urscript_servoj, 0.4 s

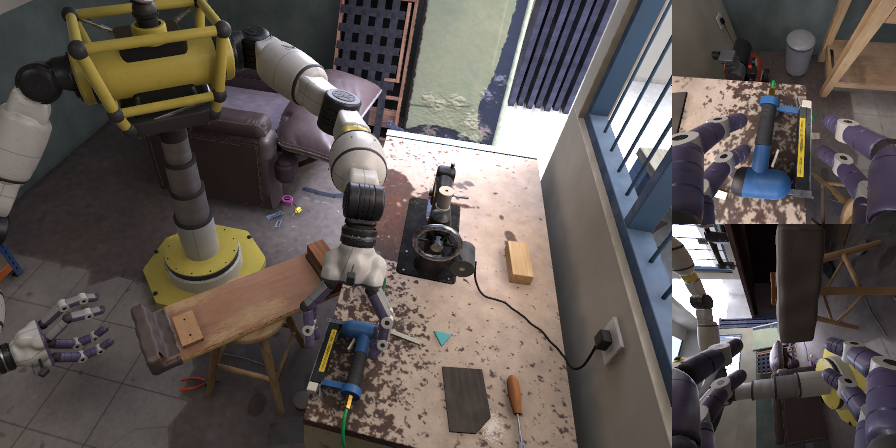R joints 18 39 -17 62 -60 104 -107, 561 -409 538, -19 97 -14, 2 -14 -99, 135, tips 29 -80 235, 29 81 234, -29 80 234, -29 -81 235. L joints 87 15 -75 40 85 -61 76, 1124 172 844, 47 -35 -81, -59 -80 0, 126, tips 30 78 235, 29 -74 234, -29 -72 234, -29 72 234. Torso joints 482. Camera 1637 -139 1797, -64 34 -69, 44 90 3
servoj([0.3224, 0.6737, -0.2923, 1.0740, -1.0400, 1.8218, -1.8618]) # right
rq_move(84) # right
set_thumb([0.029, -0.080, 0.235]) # right
set_index([0.029, 0.081, 0.234]) # right
set_middle([-0.029, 0.080, 0.234]) # right
set_ring([-0.029, -0.081, 0.235]) # right
servoj([1.5098, 0.2578, -1.3089, 0.7042, 1.4831, -1.0628, 1.3315]) # left
rq_move(95) # left
set_thumb([0.030, 0.078, 0.235]) # left
set_index([0.029, -0.074, 0.234]) # left
set_middle([-0.029, -0.072, 0.234]) # left
set_ring([-0.029, 0.072, 0.234]) # left
set_torso([0.482])

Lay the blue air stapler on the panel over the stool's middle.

servoj([0.3238, 0.6730, -0.2931, 1.0710, -1.0408, 1.8220, -1.8622]) # right
set_thumb([0.029, -0.081, 0.235]) # right
set_index([0.029, 0.081, 0.235]) # right
set_middle([-0.029, 0.081, 0.235]) # right
set_ring([-0.029, -0.080, 0.235]) # right
servoj([1.4699, 0.2078, -1.2951, 0.6181, 1.4674, -1.0155, 1.2833]) # left
rq_move(122) # left
set_thumb([0.030, 0.066, 0.235]) # left
set_index([0.029, -0.062, 0.234]) # left
set_middle([-0.029, -0.068, 0.234]) # left
set_ring([-0.029, 0.061, 0.234]) # left
